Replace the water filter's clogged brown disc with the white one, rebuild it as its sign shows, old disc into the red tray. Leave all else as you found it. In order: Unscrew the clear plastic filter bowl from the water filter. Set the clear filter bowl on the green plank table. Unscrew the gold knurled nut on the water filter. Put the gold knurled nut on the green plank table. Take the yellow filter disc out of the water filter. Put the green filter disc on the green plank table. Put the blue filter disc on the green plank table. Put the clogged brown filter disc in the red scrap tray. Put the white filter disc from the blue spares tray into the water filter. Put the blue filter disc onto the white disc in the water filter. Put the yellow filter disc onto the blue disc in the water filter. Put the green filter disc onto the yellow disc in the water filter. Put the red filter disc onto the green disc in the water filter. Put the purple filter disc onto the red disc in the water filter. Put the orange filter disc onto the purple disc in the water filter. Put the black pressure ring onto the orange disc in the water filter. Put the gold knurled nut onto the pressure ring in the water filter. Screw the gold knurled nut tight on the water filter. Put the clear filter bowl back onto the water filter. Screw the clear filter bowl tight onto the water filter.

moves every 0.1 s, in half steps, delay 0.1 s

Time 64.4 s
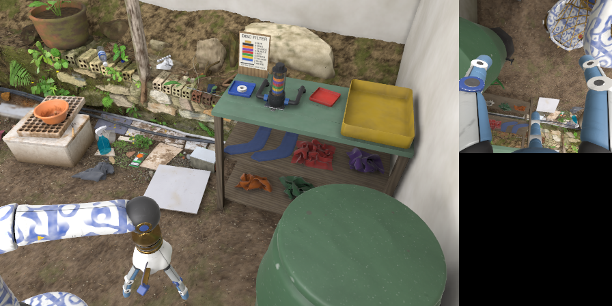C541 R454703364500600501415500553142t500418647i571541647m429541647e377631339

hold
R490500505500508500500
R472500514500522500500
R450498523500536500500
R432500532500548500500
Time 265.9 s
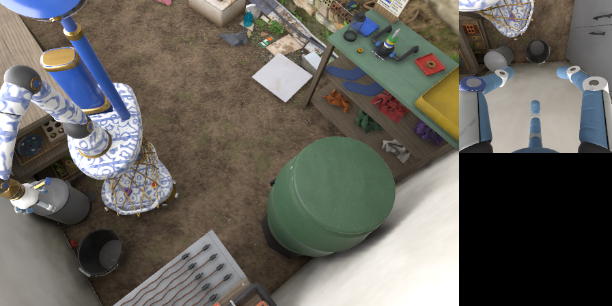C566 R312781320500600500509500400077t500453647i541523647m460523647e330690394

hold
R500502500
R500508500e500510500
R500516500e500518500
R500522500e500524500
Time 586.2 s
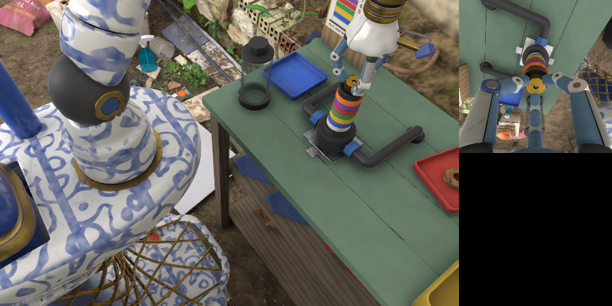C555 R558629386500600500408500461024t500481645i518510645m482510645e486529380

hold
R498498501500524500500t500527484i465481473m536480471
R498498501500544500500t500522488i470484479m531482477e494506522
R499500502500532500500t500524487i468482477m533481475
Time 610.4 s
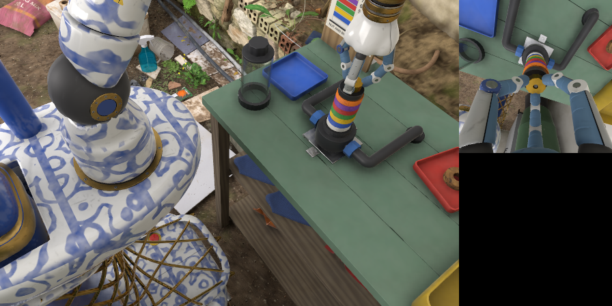C555 R558629386500600500540500408025t500480645i518510645m481510646e487528375

R500498500500520500500i468482477
R500498500500516500500t500522488i470483479m532482478
Rm532482477
hold
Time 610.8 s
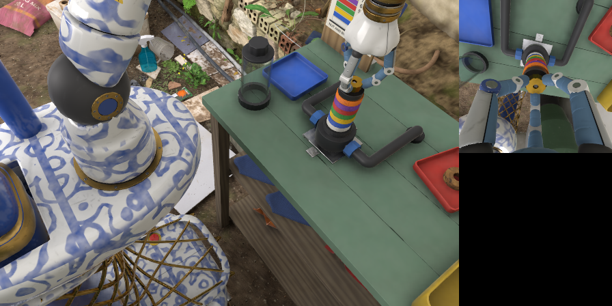C555 R558629386500600500529500404025t500480644i518510645m481510646e487528376

hold
R498500501500540500500
R498500501502580499500
R500498500502596499500t500524487i468482476m533481475
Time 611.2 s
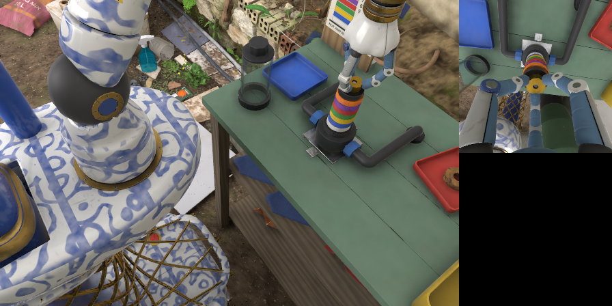C555 R558629386500600500509500400025t500480644i518510645m482511646e486528378

R498498501500596500500t500527483i464480471m537479470
R499498502500596500500t500530480i461478466m540478465
R499500502500596500500t500532479i460478464m541477463
R498500501500596500500m540476463
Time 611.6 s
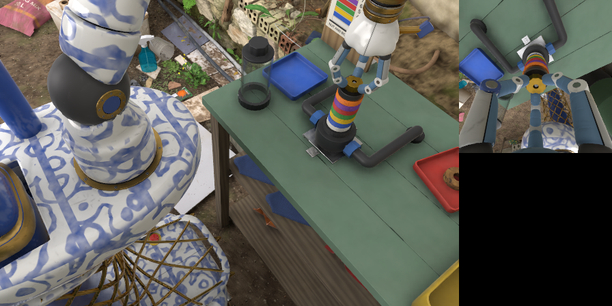C555 R558629386500600500441500419025t500481644i518510645m482511645e485530383

R498500501498596501500t500531480
R498498501498594501500
R498498501500588500500e491518536
R499500502500554500500
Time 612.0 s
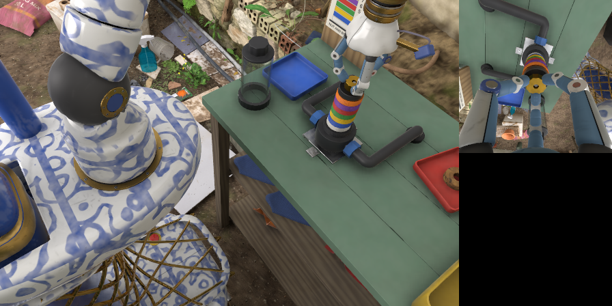C555 R558629386500600500403500478025t500481644i518510645m482511645e484533389

R497500503500518500500
R497500503500502500500
hold
Rt500525486i466482475m532481475
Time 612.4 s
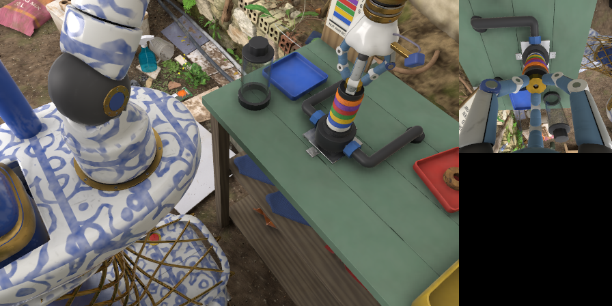C555 R558629386500600500400500494025t500480644i519510645m483510645e483534391

Rt500509496i487493494m513492494
Rt500499500i500500501m500500501
Rt500499500i501501500m499501500
Rt500499500m498501500
Rt500499499i500502499m498501499
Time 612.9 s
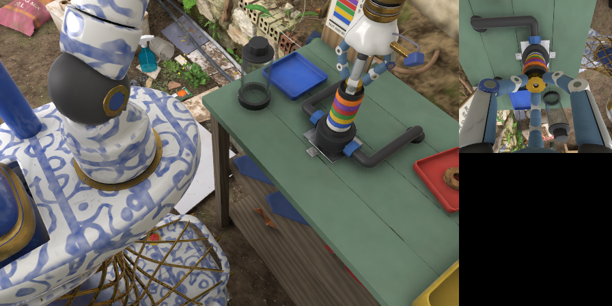C555 R558629386500600500400500494030t500477645i522510646m481511646e483534391

Rt500498499i501502499m497501499
Rm498501500
hold
hold
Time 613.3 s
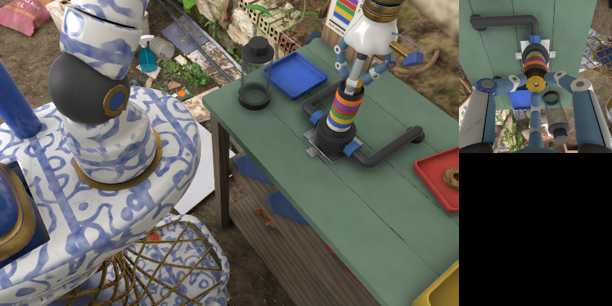C555 R558629387500600500400500494034t500475644i523512645m479512645e483534391

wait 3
Rt500499501i501501501m498501500
R499498498500492500500t500498502m497501501
R499500498500454500500t500497502i502502501m497502501
R502500499500412500500
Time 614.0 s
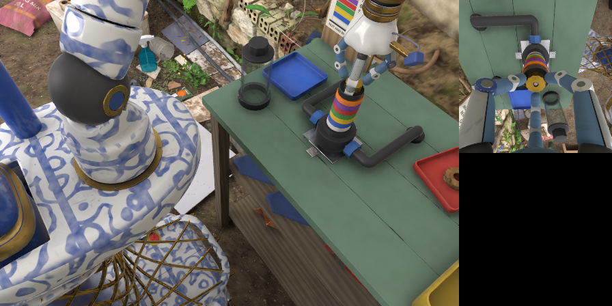C555 R558629386500600500401500487037t500474645i524513646m477513646e484533389

R502498499500392500500
R500498500500390500500t500499500
R500500500500388500500m499500500
R500500500500388500500t500499500
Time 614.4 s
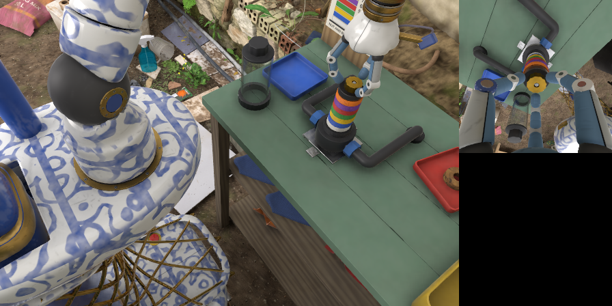C555 R558629386500600500440500420040t500472646i525514646m476514647e485530383

R499500498501388502500
R499498498501388502500
R500498500500388500500
R500500500500388500500
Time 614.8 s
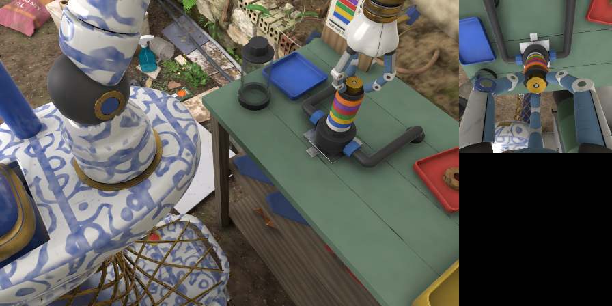C555 R558629386500600500521500402041t500471646i525514646m475514647e486528377

R500500500500388500500
R502500499500388500500
R500498500501388502500
R499498498499388502500
